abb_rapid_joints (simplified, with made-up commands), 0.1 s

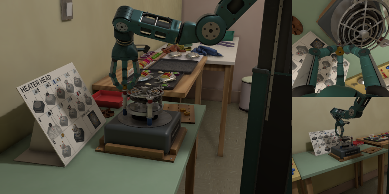R joints 64 34 69 -39 -94 -106, 239 -474 204, 1 0 -100, 81 59 1, 20, tips 0 -19 152, 15 9 152, -16 9 152. Torso joints 839. Base. Camera 1165 191 517, -81 -51 -30, -53 85 1
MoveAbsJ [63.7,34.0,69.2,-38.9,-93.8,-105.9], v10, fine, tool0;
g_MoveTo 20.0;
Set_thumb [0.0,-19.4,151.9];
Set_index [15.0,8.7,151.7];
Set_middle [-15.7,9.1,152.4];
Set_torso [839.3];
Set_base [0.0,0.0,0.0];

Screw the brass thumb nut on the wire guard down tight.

MoveAbsJ [64.0,41.7,54.6,-39.4,-106.3,-80.4], v600, fine, tool0;
g_MoveTo 5.0;
Set_thumb [0.0,-9.6,147.5];
Set_index [4.0,2.2,146.0];
Set_middle [-2.9,1.7,145.5];
Set_base [-0.1,0.0,0.0];
